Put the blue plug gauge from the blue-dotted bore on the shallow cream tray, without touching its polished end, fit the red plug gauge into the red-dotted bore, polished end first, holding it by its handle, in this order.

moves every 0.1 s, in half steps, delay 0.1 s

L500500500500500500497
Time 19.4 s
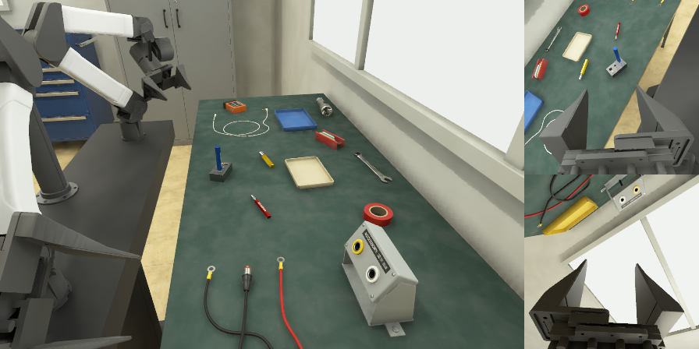C531 R463570305598516512500440580075 L438566468556566449425514435075

L506504500503504499500
L517512499504508499494
L531522495505518497500
L545532489504528499492
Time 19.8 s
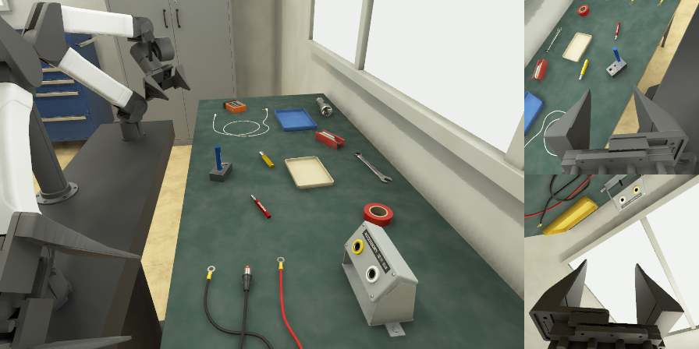C531 R463570305598516512500440580075 L439567467554566448423515438066

L559542481504536499500
L567550473504542501493
L570556466503548503500
L569560461503552503494
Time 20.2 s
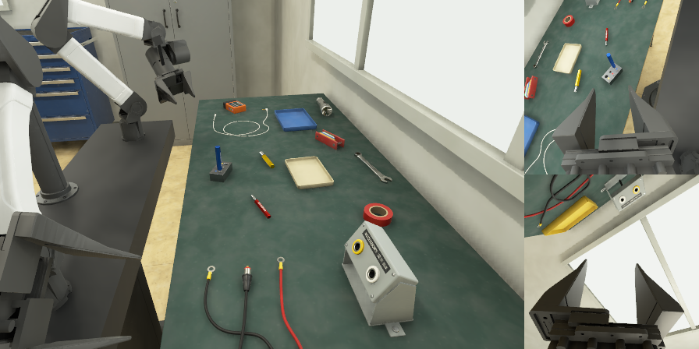C531 R463570305598516512500440580075 L445571463542566437412513455051

L569562461503554505500
L569556463503556503497
L567552463504558501500
L560552463504558501500
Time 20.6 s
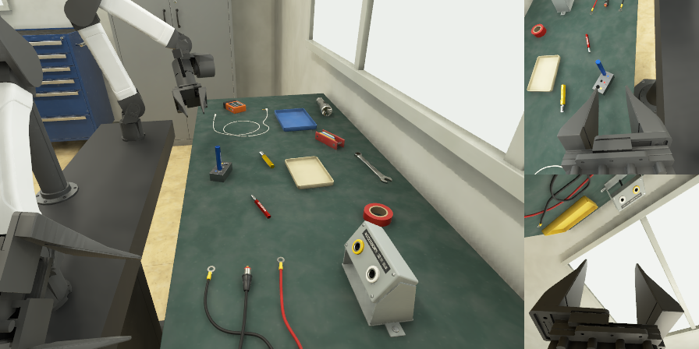C531 R463570305598516512500440580075 L452579457520566427403504477042

L553554460503560505500
L551556460502560507500
L548556461499558508500
L546554462499556508500
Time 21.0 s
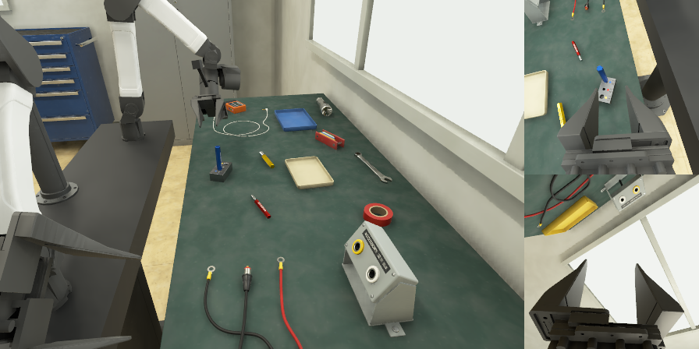C531 R463570305598516512500440580075 L461586451499565424400500501042

L537550464499550510500
L529544467499542508500
L519534475501534509500
L509524484502524507500
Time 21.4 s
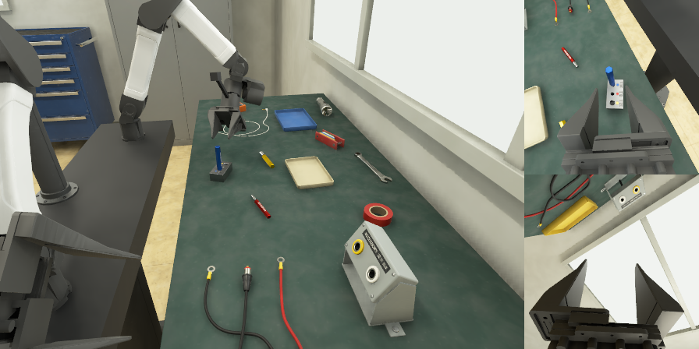C531 R463570305598516512500440580075 L468592447483564425402498520042

L502516492
hold
hold
L494508498501506503497
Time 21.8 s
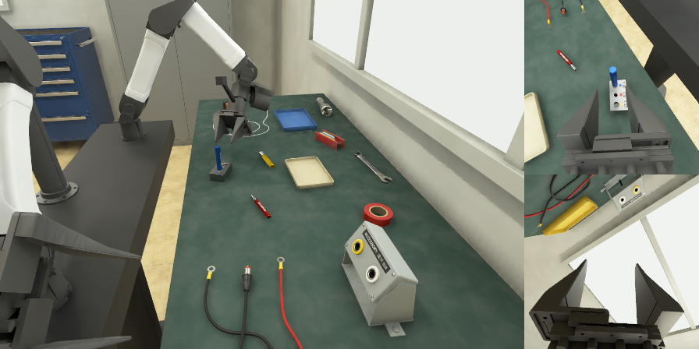C531 R463570305598516512500440580075 L469593446479564426403497525042

L499512491499500502500
L501516484497496501496
L498526474495496503500
L494534467494496504496
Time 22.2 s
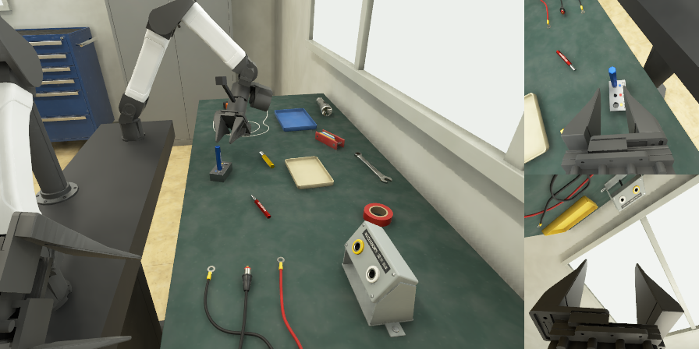C531 R463570305598516512500440580075 L469594445479564426403497525036

L488536460
L488536458496498507497
L488534460496500505500
L486532464496500505500
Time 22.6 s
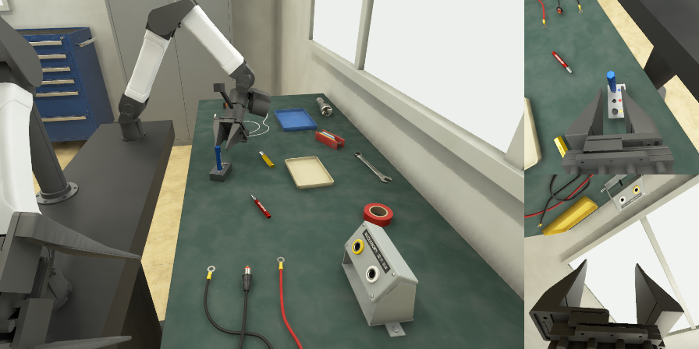C531 R463570305598516512500440580075 L466597441478563426403496525029

L487526468496500505500
L487522475
L490518480496498507500
hold
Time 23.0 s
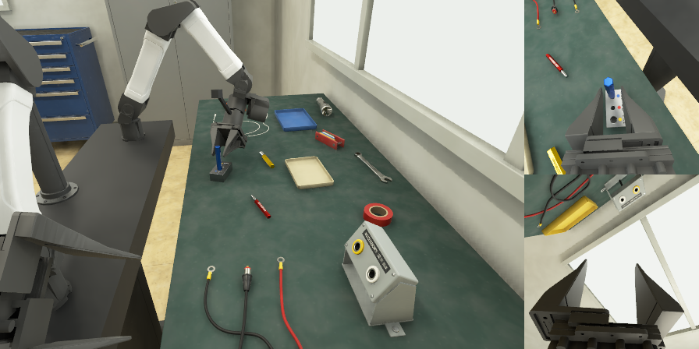C531 R463570305598516512500440580075 L465600438477563426404495526029

L494510487
hold
hold
L494506492496500505492
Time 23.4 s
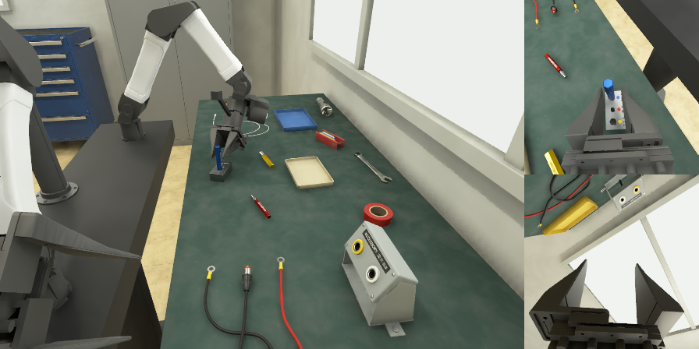C531 R463570305598516512500440580075 L465600438477563426403495525029

hold
L494506492496500505479
hold
hold
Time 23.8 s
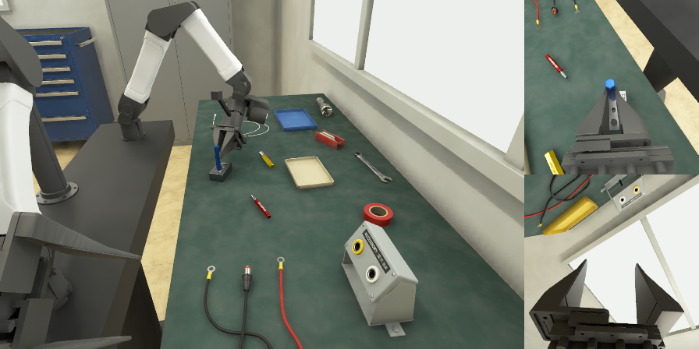C531 R463570305598516512500440580075 L465600438477563426403495525011

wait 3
L499486496499498502500
L504470499500498500500
L504462501
L504454501502498501500
L501448503
L499448502503498503500
L501448503504498501500
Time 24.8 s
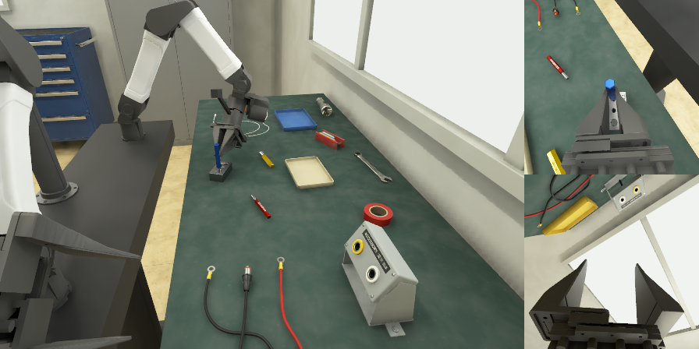C531 R463570305598516512500440580075 L465597438478563426403495525011

L502448501503500499500
L506454502
L508460502504500495500
hold
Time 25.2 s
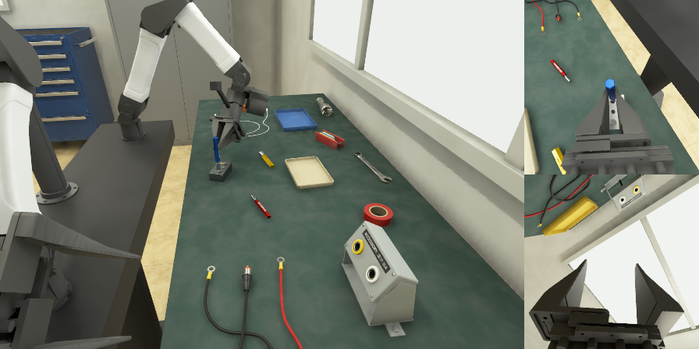C531 R463570305598516512500440580075 L465593438477563426403494525011

L506478502
hold
hold
L508486502504504489500
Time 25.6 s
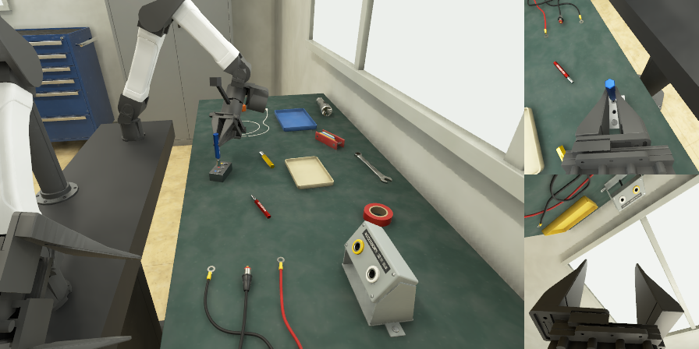C531 R463570305598516512500440580075 L465591438478563426403495525011

L508488502504510480500
L510488503504516474500
L511488504503520465500
L515486505503526457500
L520486504503530451500
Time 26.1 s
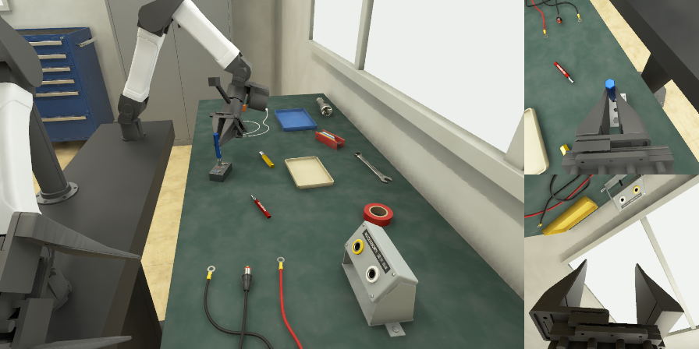C531 R463570305598516512500440580075 L466591438478565427404501529011

L524486504506536443500
L532486506507538439500
L538490506508540437500
L542494507508542437500
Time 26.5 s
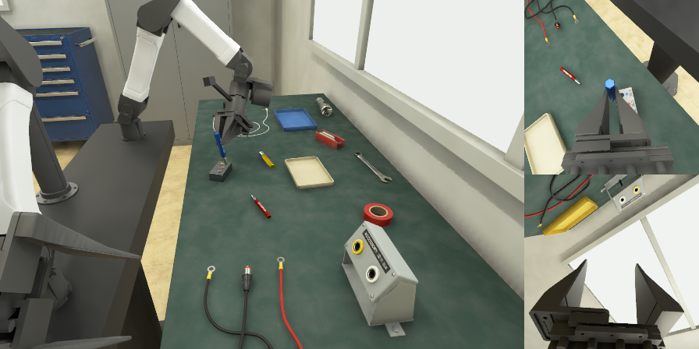C531 R463570305598516512500440580075 L468591439482570431410517541011

L546498508508544437500
L548504507508544437500
L552510508509546440500
L556516510511546440500
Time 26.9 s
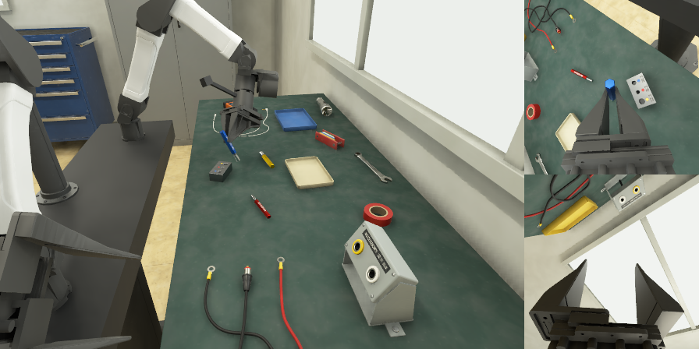C531 R463570305598516512500440580075 L473590440489575435425537555011

L561522511512546443500
L568526511514546444500
L572526511514544444500
L579526509514544444500
